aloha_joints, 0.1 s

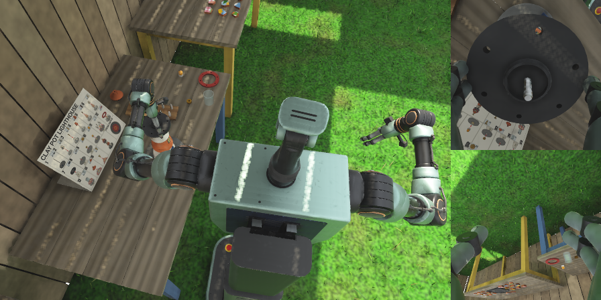R joints 10 51 95 67 -85 -130, 515 -422 353, 27 28 -92, -70 71 1, 84, tips 0 -51 145, 12 50 147, -12 49 146. L joints 14 46 85 46 -99 30, 467 510 300, 0 -1 -100, -83 -56 0, 124, tips 0 73 146, 12 -69 147, -12 -69 147. Torso joints 881. Base. Camera -274 84 1444, 49 7 -87, 15 -99 0
[0.237, 0.810, 1.476, 0.810, -1.736, 0.527, 0.99, 0.000, 0.073, 0.146, 0.012, -0.069, 0.147, -0.012, -0.069, 0.147, 0.176, 0.883, 1.656, 1.163, -1.492, -2.263, 0.66, 0.000, -0.051, 0.145, 0.012, 0.050, 0.147, -0.012, 0.049, 0.146, 0.881, 0.000, 0.000, 0.000]

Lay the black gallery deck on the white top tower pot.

[0.232, 0.801, 1.469, 0.799, -1.724, 0.522, 0.87, 0.000, 0.048, 0.152, 0.012, -0.050, 0.151, -0.012, -0.050, 0.151, 0.176, 0.884, 1.655, 1.164, -1.491, -2.263, 0.66, 0.000, -0.052, 0.145, 0.012, 0.050, 0.146, -0.012, 0.050, 0.146, 0.882, 0.000, 0.000, 0.000]
